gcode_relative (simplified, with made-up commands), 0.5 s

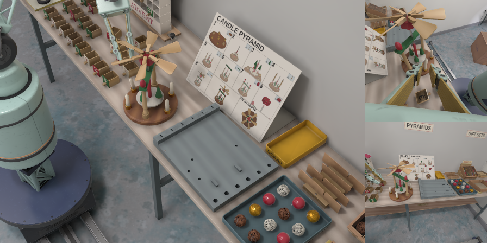R 344 -337 125, -46 -57 -68, -68 72 -14, 26. Base. Camera -647 -1267 1281, 54 37 -75, 56 -83 -1

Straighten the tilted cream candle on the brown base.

G91 G1 X-24.2 Y-30.0 Z-36.1 A0.2 B0.4 C0.5 S25.7
